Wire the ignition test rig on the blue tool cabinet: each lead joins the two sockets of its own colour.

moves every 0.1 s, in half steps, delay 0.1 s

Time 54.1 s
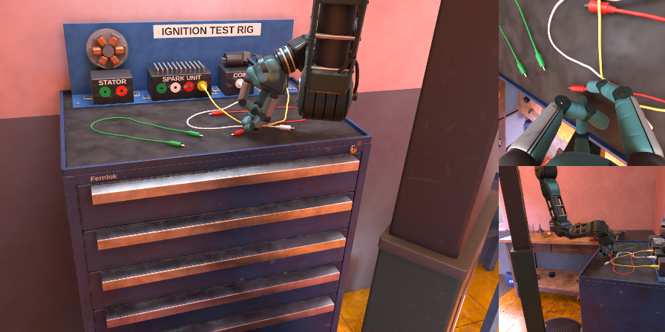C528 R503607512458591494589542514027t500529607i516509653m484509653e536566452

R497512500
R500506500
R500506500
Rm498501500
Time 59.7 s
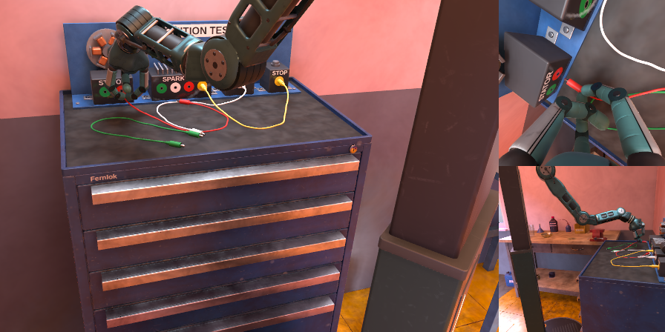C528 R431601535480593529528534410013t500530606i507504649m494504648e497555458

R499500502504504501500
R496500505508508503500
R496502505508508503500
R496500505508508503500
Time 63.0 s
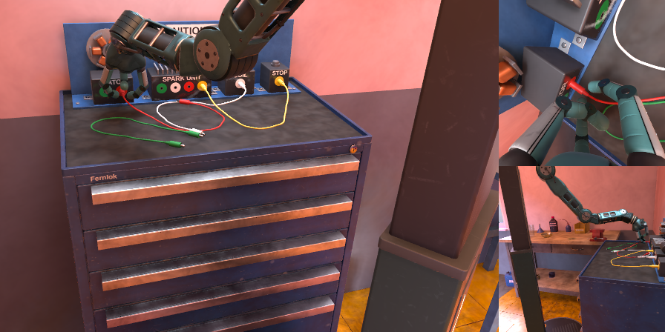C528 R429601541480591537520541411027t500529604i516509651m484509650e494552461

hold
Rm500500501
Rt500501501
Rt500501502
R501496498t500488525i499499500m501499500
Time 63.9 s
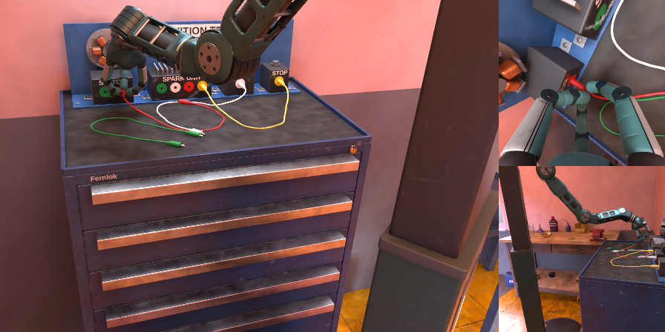C528 R429596539480590538522542412012t500492648i515509653m485508652e496555458

R503480490534474485500
R503492490543466482500m499500500
R503496490547462480500t500498501
R503496490550460480500t500499501
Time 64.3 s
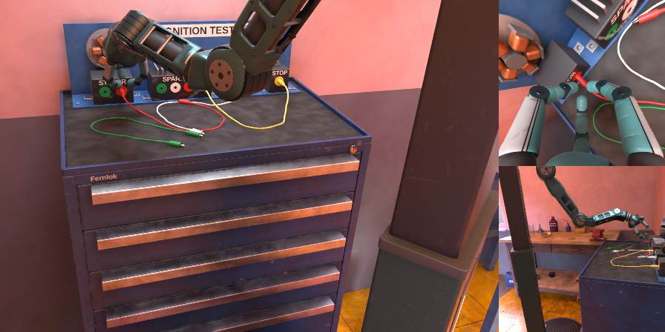C528 R430592538479579557545559434017t500484651i515509653m485509652e503561451

R504494491551460478500
R507494490551460478500
R507494488550460480500
R508494489550460480500
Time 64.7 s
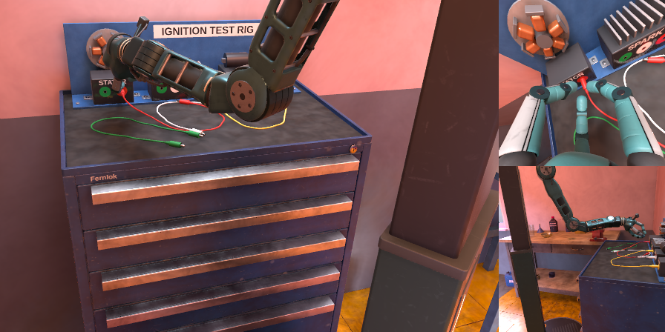C528 R431590536471558576570567476018t500483652i515509653m485509652e512566445

R510494487552456476500
R510494483555456476500
R511496481556454474500
R511496481556454474500
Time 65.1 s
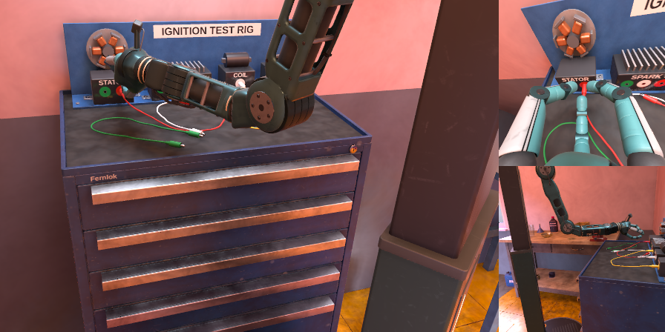C528 R433588533453532582581552526018t500483652i515509653m485509652e519568443

R513500480555454476500
R511500478555456476500
R513502480555456476500
R514504478557454477500
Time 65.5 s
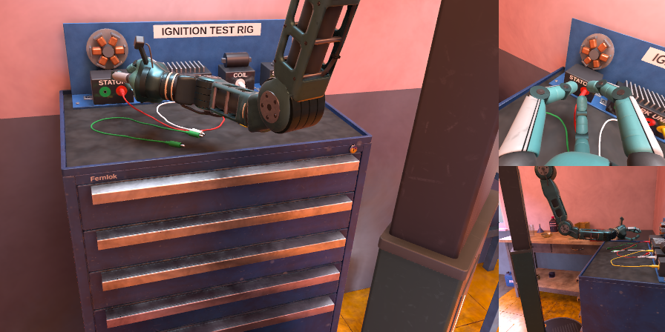C528 R435587528430510571572516568018t500483652i515509653m485509652e522567446

R517504477557452477500
R517504480555452476500
R519506481554452478500
R521508481554450478500
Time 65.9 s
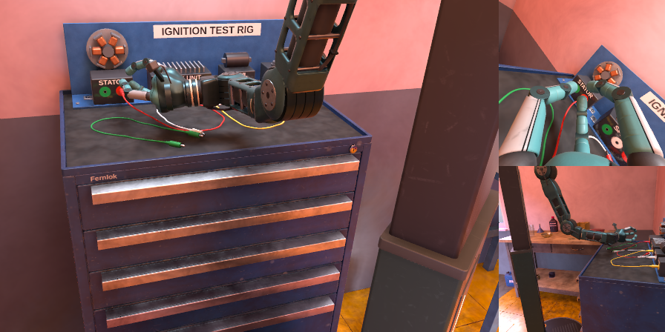C528 R438588522410499544542472586018t500483652i515509653m485509652e522565455

R523508482553448479500
R522506484550448480500
R522506484548446478500
R525506483548444478500
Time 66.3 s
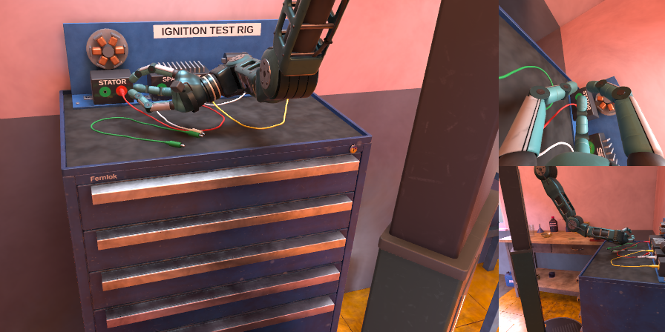C528 R443590517400503506503436577018t500483652i515509653m485509652e521559468

R525506483547442480500
R524506485544442481500
R522506487544440481500
R522506487543440479500
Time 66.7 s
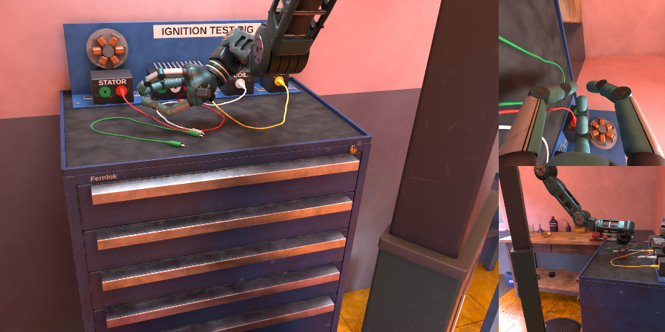C528 R449592513408522467465417543018t500483652i515509653m485509652e516551478

R521506488541438478500
R520506490540438480500
R520506490539436481500
R519508491537436480500
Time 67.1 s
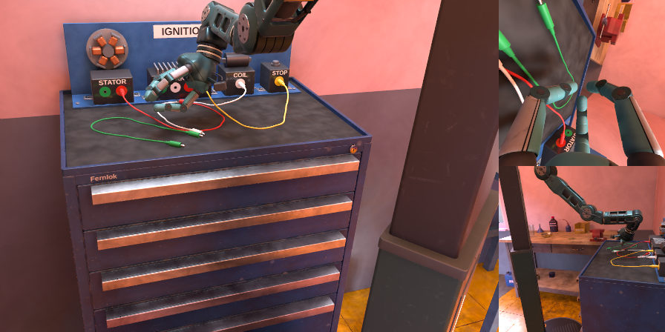C528 R455595509435548441443418494018t500483652i515509653m485509652e508544482

R519508494537436477500
R519508494535436479500
R519510494534436478500
R518512496532434477500
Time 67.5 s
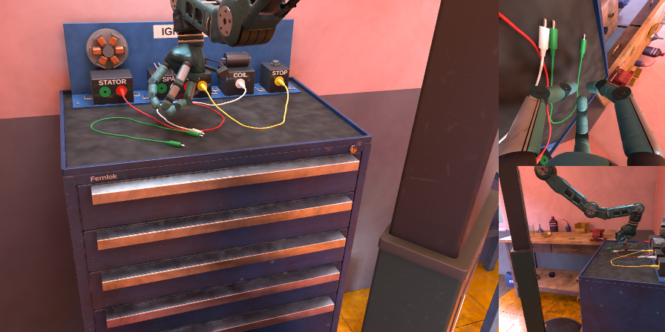C528 R461597508476573436447435446018t500483652i515509653m485509652e499543479

R518510496531434475500
R518510496531434475500
R518512496529434474500
R516512495526436475500
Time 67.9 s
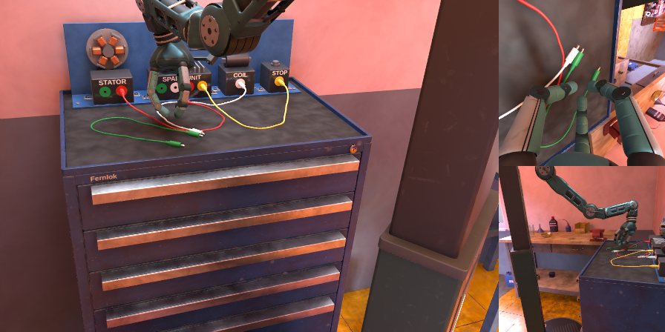C528 R466600508520586454473460413018t500483652i515509653m485509652e494548469

R512508497521448478500
R511506498516464485500
R507504500509480492500
hold
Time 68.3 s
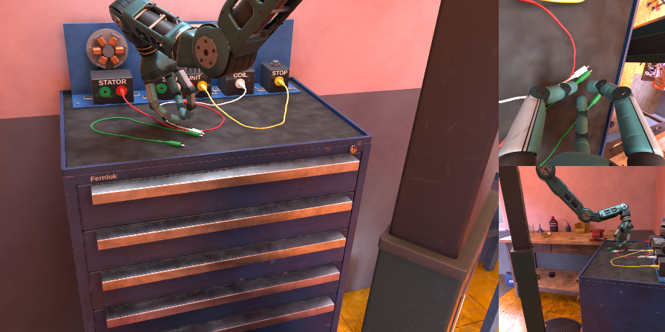C528 R469602508545587478501475403018t500483652i515509653m485509652e494553460

hold
hold
Rt500501500i492495499m501499500
Ri484491490
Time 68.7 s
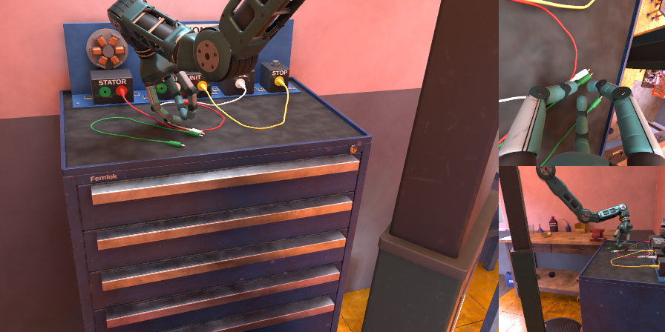C528 R469602508545587479502475403018t500483652i515509653m485509652e494552461

Ri484491490
Ri485491489
Ri489494490
Ri492495491
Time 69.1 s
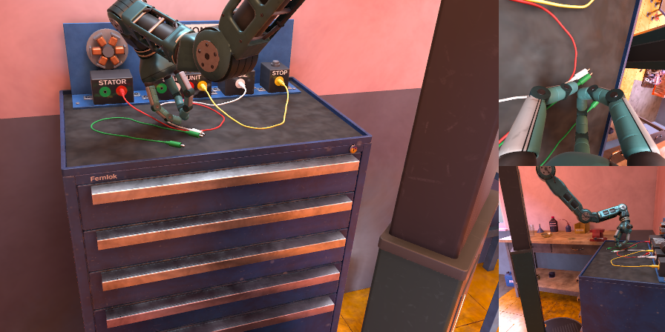C528 R469602508545587479502475403007t500484652i497498642m486508652e494552461

Ri495497493
hold
hold
R507508490
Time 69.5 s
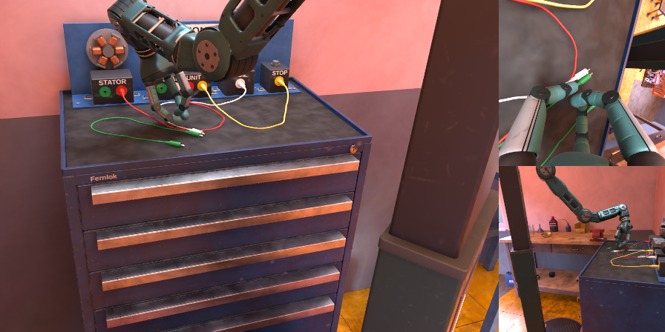C528 R469602508545587479502475403012t500484652i491495634m486508652e494552461

R513516482
R512518484
R508518489
R505518494
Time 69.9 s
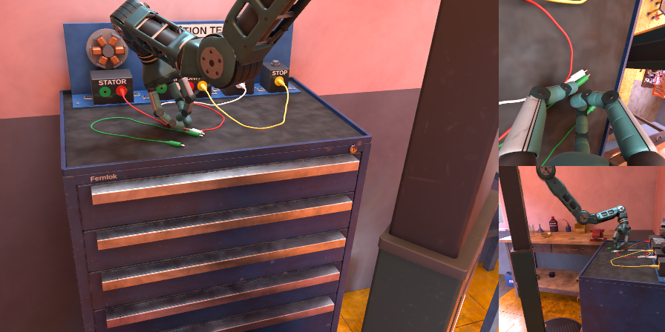C528 R472605505545587479502475403012t500484652i491495634m486508652e496555458

R502516497
R501510498
R500506497t500500501
R498504493
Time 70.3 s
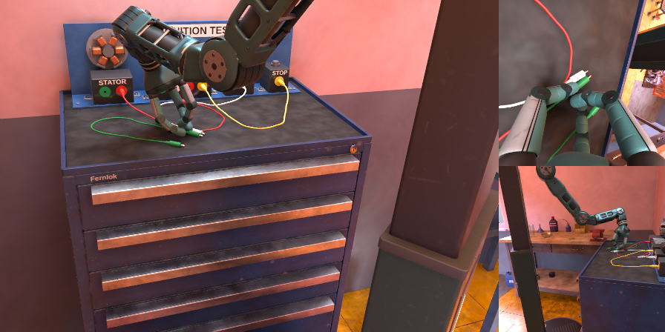C528 R472607505545587479502475403011t500485651i491495634m486508652e497556457

R496502489t500498502
R495502486
R495502484t500497501
hold
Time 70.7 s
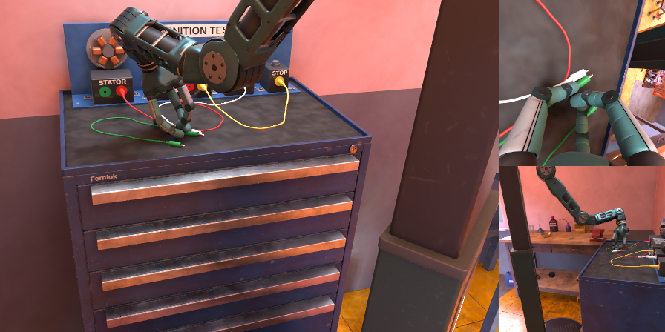C528 R471607503545587479502476403012t500485653i491495634m486508652e497556456

Rt500497500
R502502504t500498500
R504502508t500500499
R502500507t500501500
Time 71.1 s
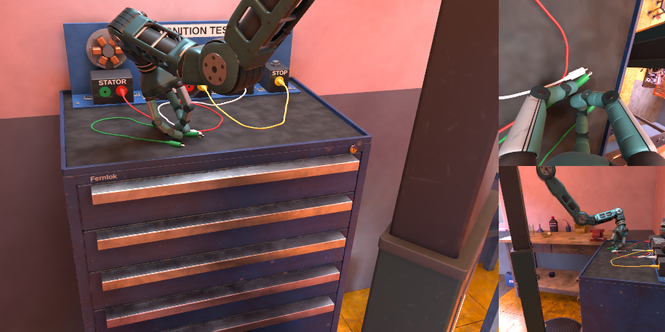C528 R471608502545587479502476403013t500483652i491495634m486508652e497556456

Rt500502500
Rt500502500
Rt500502500
hold
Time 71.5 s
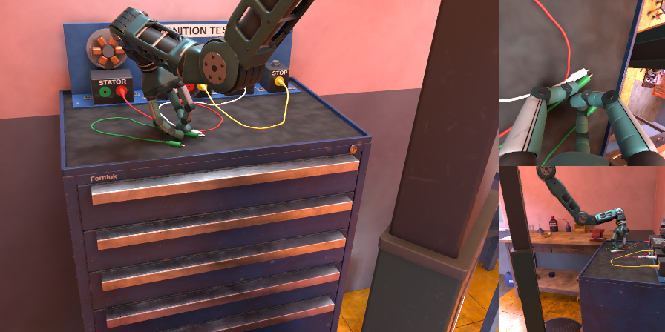C528 R471608503545587479502475403011t500486652i491495634m486508652e497556456

Rt500499501
Rt500497501
Rt500496502
Rt500495501
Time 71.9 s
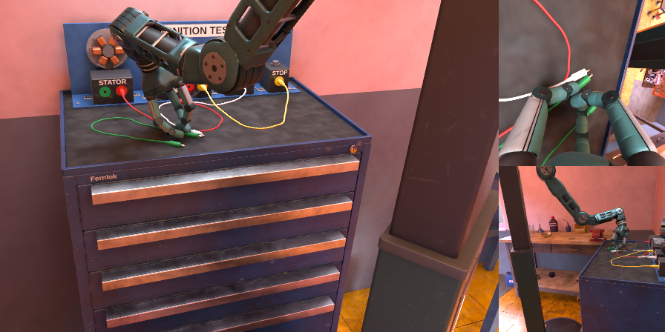C528 R471608503545587479502475403012t500485652i491495634m486508652e497556456

hold
Rt500498500
Rt500501499
Rt500502499
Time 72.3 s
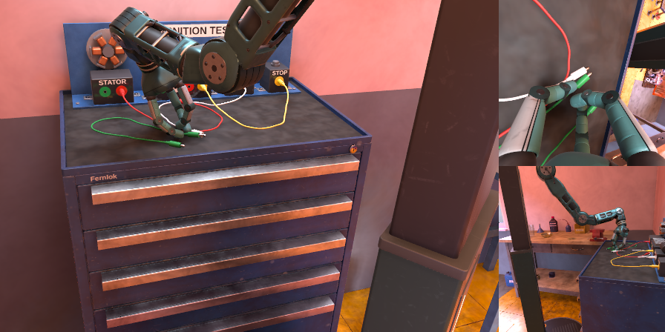C528 R471607503545587479502475403014t500482653i491495634m486508652e497556456

R500500497
R496502492t500501500
R494500488
Rt500502501
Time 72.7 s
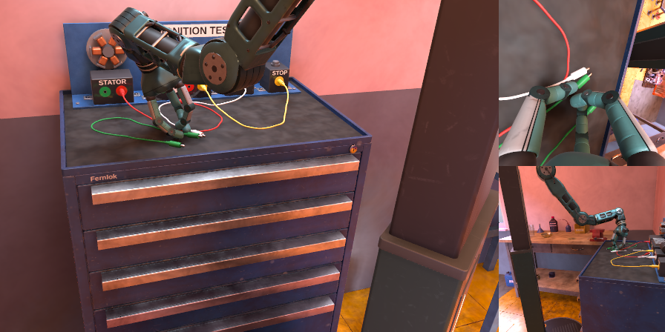C528 R471608502545587479502475403013t500484652i491495634m486508652e497556456

R500496497500498500500t500502501
R500494500500492500500t500503500
R502494504500486500500
R504498508500480500500t500499500
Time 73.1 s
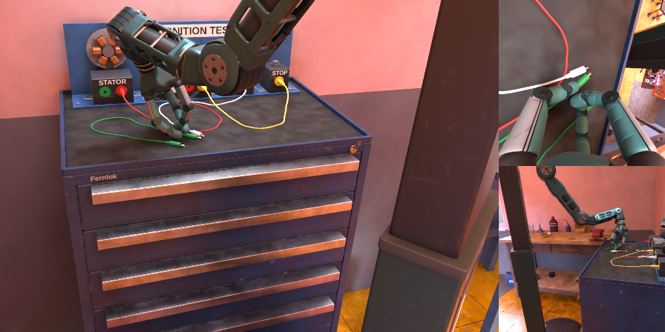C528 R470607501546587481506475403011t500486653i491495634m486508652e497557455

R506504509500480500500t500498500
R504508505500486500500
R502512501500492500500
R498512499
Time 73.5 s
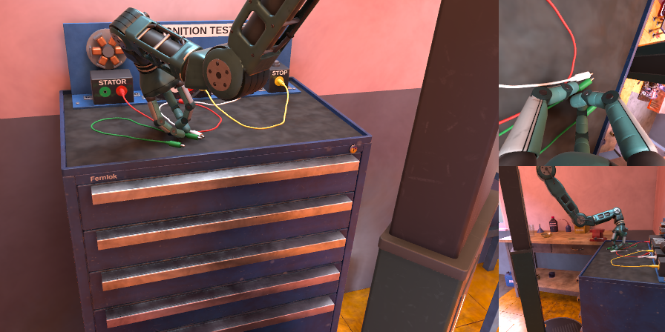C528 R471608503548587487518475405012t500485653i491495634m486508652e499558453

R498508499
Rt500498501
Rt500497501m500500501
Rt500496501
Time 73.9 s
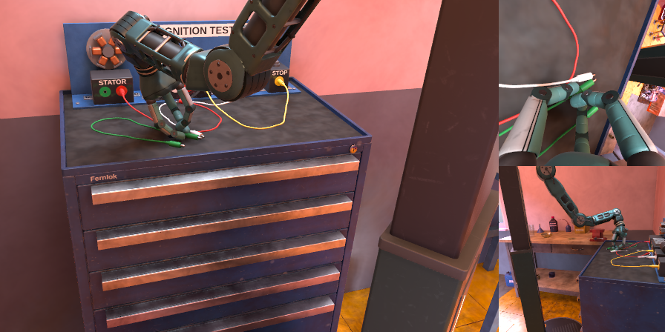C528 R471608503548587487519476405011t500485652i491495634m487507652e499558453

Rm500500502
R501504498t500495501
R503502500
R504500501t500496502m497502502
R506502502
R504504501t500502501m499501499
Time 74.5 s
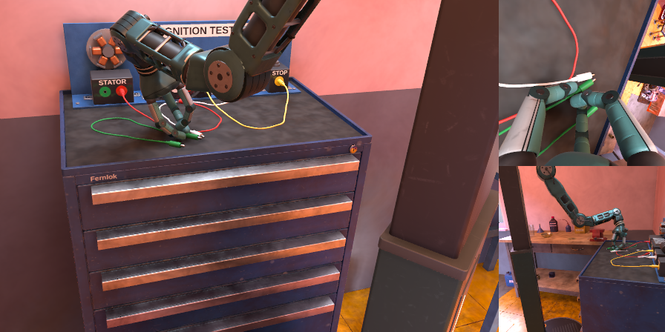C528 R471608503548587487519476405013t500483653i491495634m487508654e499559453

R504506498t500504500m499501498
R504508498t500505499m497502498
Rt500504499m499501499
Rt500500499
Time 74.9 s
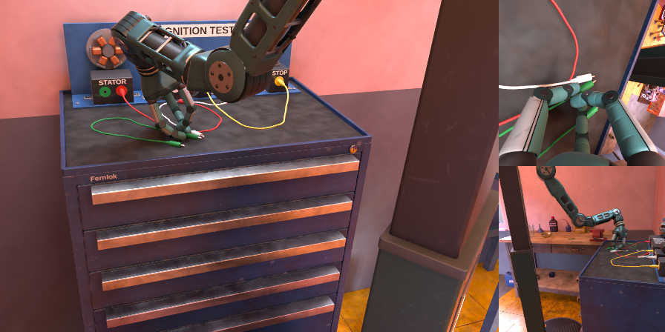C528 R472609503548587487519476405009t500488652i491495634m486508651e499559453

Rt500496500m500500502
Rt500492501m502499503
Rt500490502m503498502
R502504501t500497503m508495500
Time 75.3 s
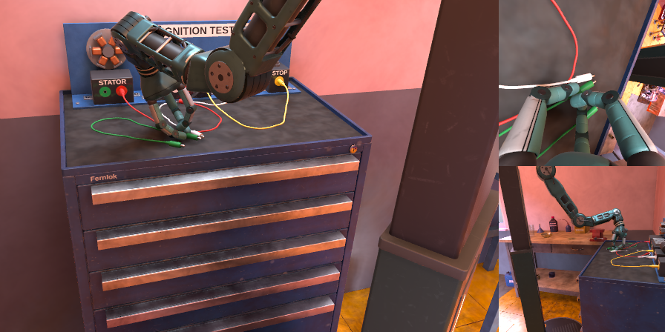C528 R472609503548587487519476405010t500484651i491495634m489506652e499559453

Rt500518494m516491490
hold
Rt500515494
Rt500510496m510494493
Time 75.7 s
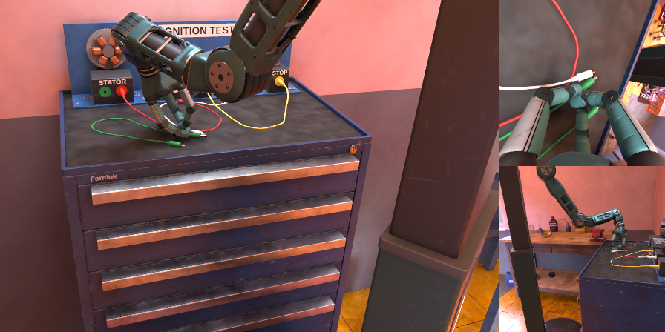C528 R472609503548587487519476405001t500491651i490494634m494503650e499559453

Rt500509496
Rt500508496
hold
hold
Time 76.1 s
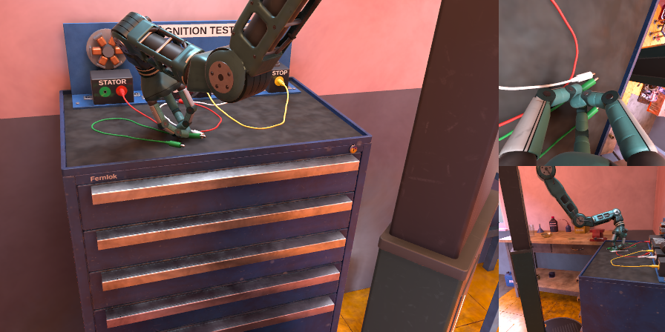C528 R472609503548587487518476405001t500491651i490494634m494503650e499559453

hold
Rt500490501m492505500
Rt500488500
Rt500489498m492505499
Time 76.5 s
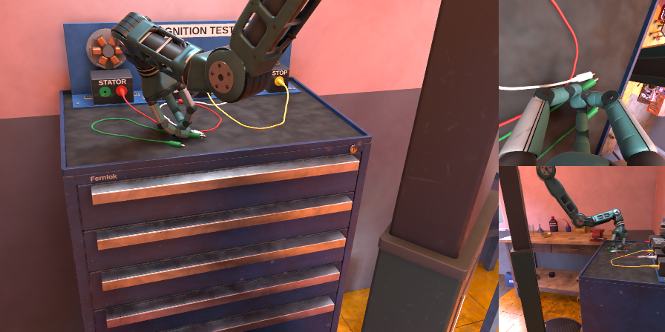C528 R472609503548587487518475405007t500487650i490494634m490506650e499559453

Rt500487500m490506501
Rt500491501m495503501
Rt500498504m498501502
Rt500505504m500500503
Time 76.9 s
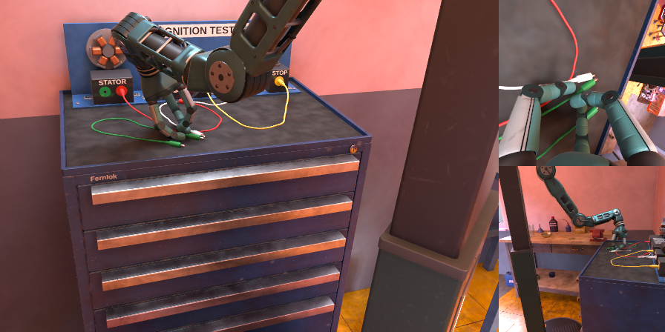C528 R472609503548587487518476405017t500480649i490494634m484509650e499559453

Rm502499503
hold
Rm500500502
Rm498501502
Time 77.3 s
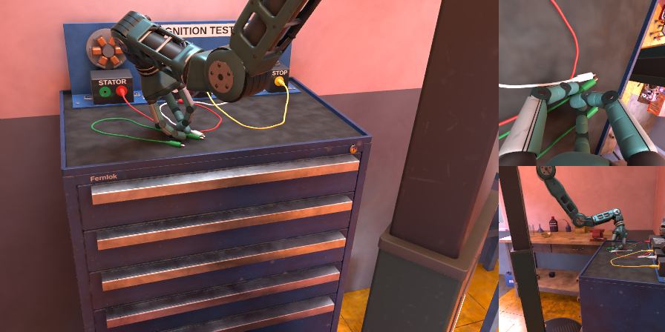C528 R472608503548587487519476405011t500486652i490494634m487508652e499559453

Rm495503501
hold
R501500498
R501498498
R504498498m499501499
R507498498
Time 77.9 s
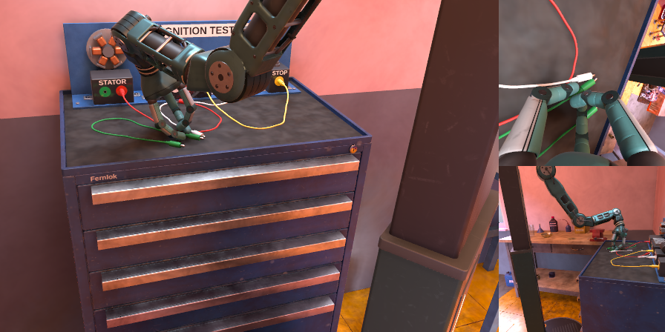C528 R472608503548587487518475405013t500485652i490494634m484509652e500559453

R507500498
hold
R500502500m500500501
hold
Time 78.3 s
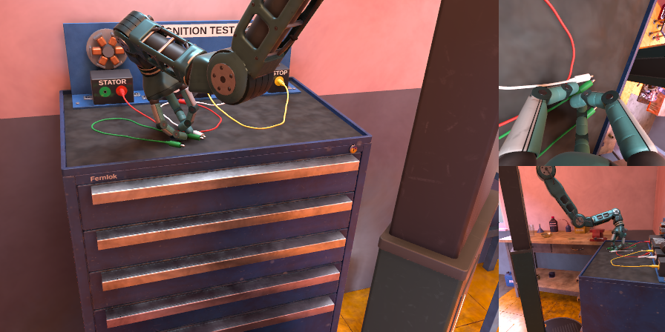C528 R473608502548587487518475405013t500485652i490494634m484509651e500559453

R500500500
hold
hold
hold
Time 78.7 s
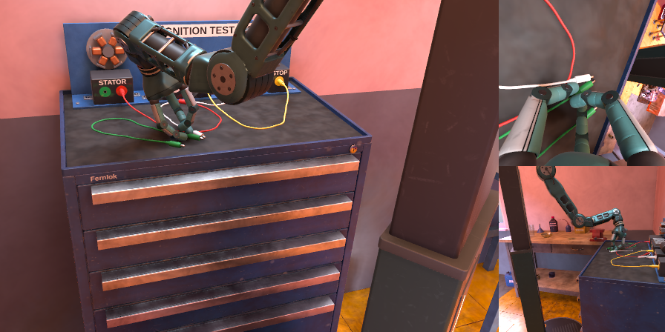C528 R473608502548587487518475405013t500485652i490494634m484509652e500559453

R500502497
hold
hold
R500500500t500499500m508495500
Rt500506500m515491491
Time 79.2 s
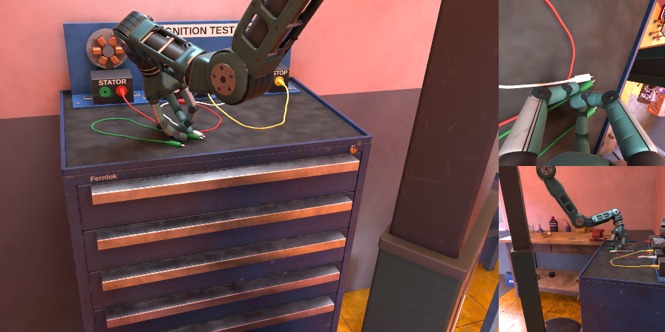C528 R473608502548587487518476405013t500485652i490494634m484509652e500559452

Rt500521490m516491490
Rm515491489
Rm515492489
Rt500513493m513492491
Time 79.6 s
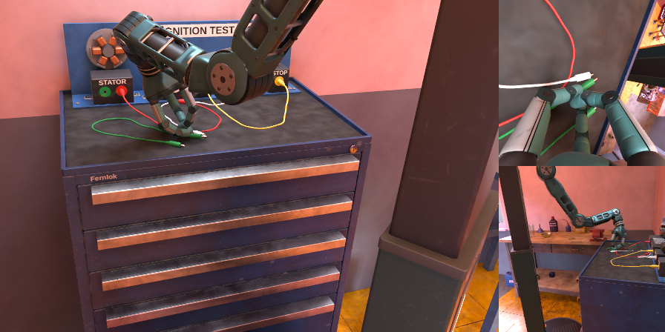C528 R473608502548587487518475405000t500493650i490494633m495503647e500559452

Rm512493492
Rm511494493
Rm510494494
hold
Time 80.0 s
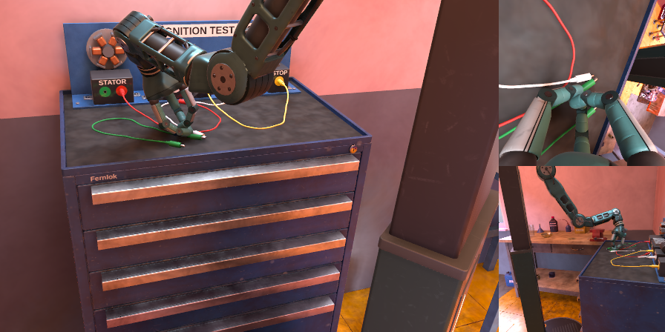C528 R473608502548587487518475405000t500494651i489494633m495503647e500559452

hold
hold
Rt500496499m492505505
Rt500491500m490506505
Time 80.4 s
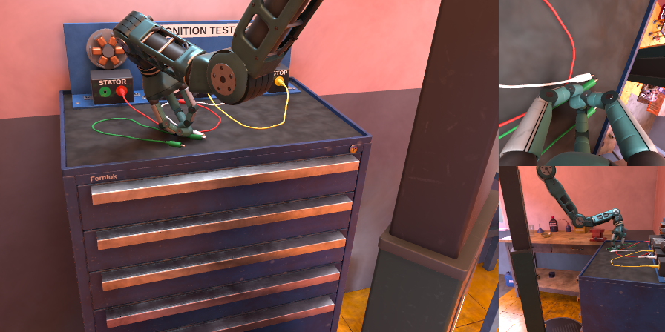C528 R473608502548587487518475405000t500494651i489494633m495503647e500559452

hold
Rt500497498m488507505
Rm490506504
Rt500500499m497502501
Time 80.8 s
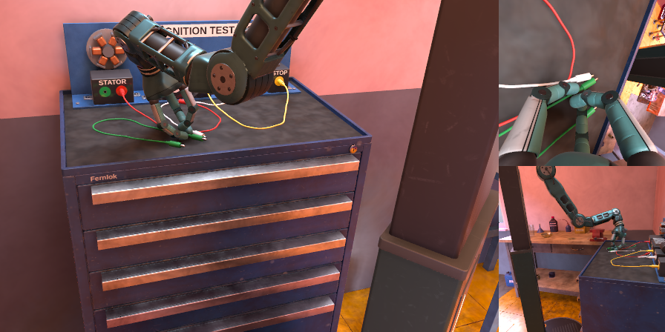C528 R473608502548587487518475405012t500487649i490494634m485509652e500559452

Rt500498502m499501501
Rt500496503m500500501
Rt500496503m500500502
Rm501500502
hold
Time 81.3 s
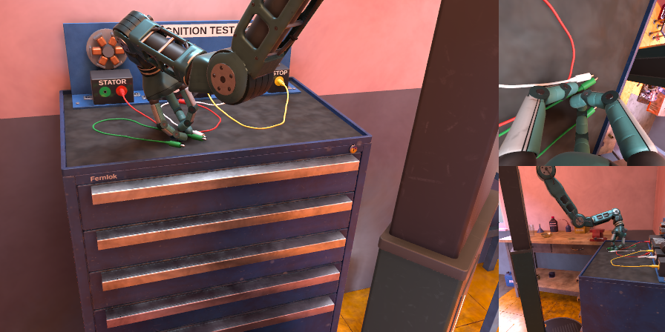C528 R473608502548587487518475405014t500483652i490494634m485509653e500559453

hold
R508504499m498501500
R514506498m497502499
R512506497498500499500m495503498
R507508498m495503498
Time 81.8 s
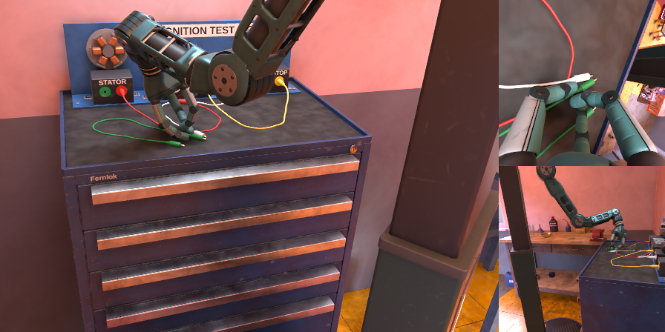C528 R474608502548587487519476405013t500483652i490494634m485508652e501560452

Rm495503499
Rt500497502m498501501
Rm501499502
Rt500495503m508495501
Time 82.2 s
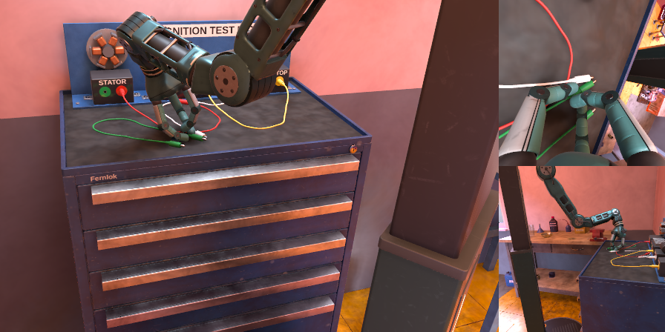C528 R474608502548587487519475405015t500484651i490494634m482510651e501560452

Rt500494503
Rt500493503m508495500
Rt500496501m513493494
Rt500514497m516491490
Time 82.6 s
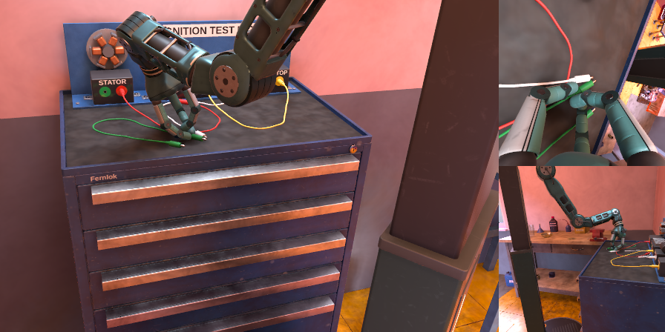C528 R474608502548587487519475405009t500484652i490494634m490506652e501560452

Rt500520493m512493491
Rt500518493m511494491
Rm515491488
hold
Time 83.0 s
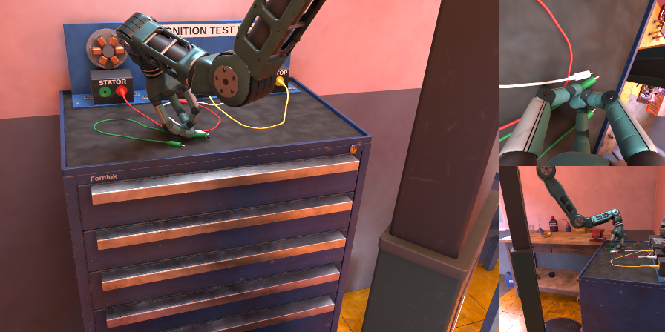C528 R474609502548587487518475405000t500492651i489494633m496502647e501560452

Rm512493490
Rm510494493
Rm509495493
hold
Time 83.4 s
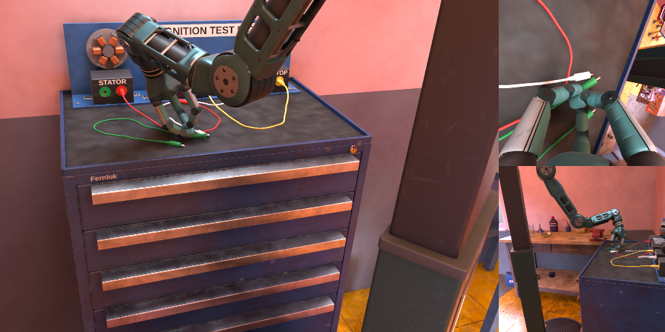C528 R475609502548586486518475405000t500492651i489494632m497502647e502560452

Rm508495494
hold
hold
R498500496
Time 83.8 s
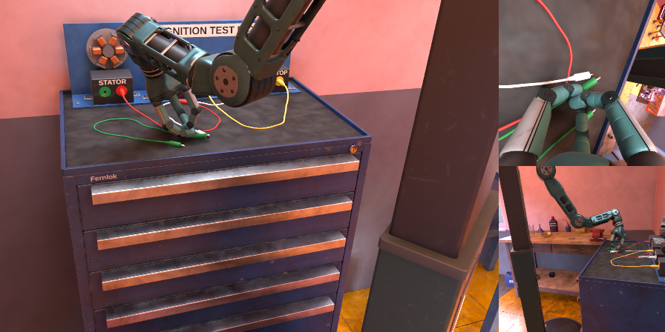C528 R475609502548586486518475405000t500492651i489494632m496502647e502560452

R497498490
R497498488
R496500485
R497498490
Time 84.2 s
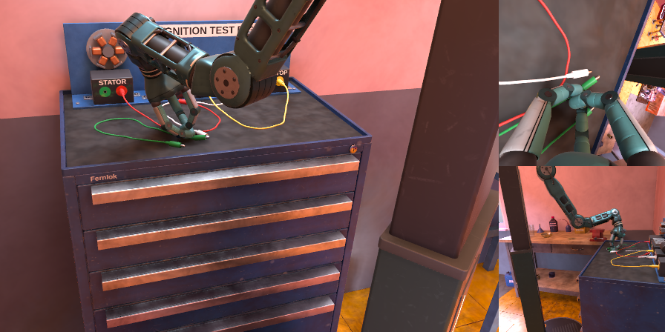C528 R474609500548586486518475405000t500492651i489494632m496502647e502561451

R498494496
R500490500
R502488501
R504490501
